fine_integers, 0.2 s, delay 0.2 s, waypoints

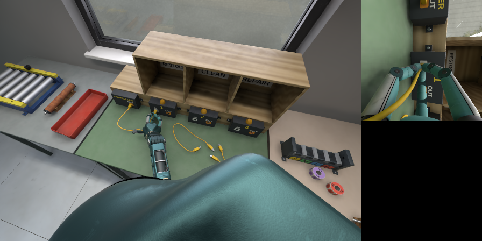R 547 -270 52, 74 -65 -18, -24 -51 82, 1, tips 0 -10 153, 8 4 154, -7 4 151. Base. Head -43 57. Camera 77 -43 768, 40 -37 -84, -69 -73 0
54745,-26993,5165,18583,2576,10204,125,0,-1000,15332,759,438,15373,-694,401,15064,0,0,0,-7570,9985

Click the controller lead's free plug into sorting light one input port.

55187,-27534,5484,18445,2532,10369,0,0,-64,14938,-163,-74,14802,-101,47,14792,14,0,-15,-7540,9982
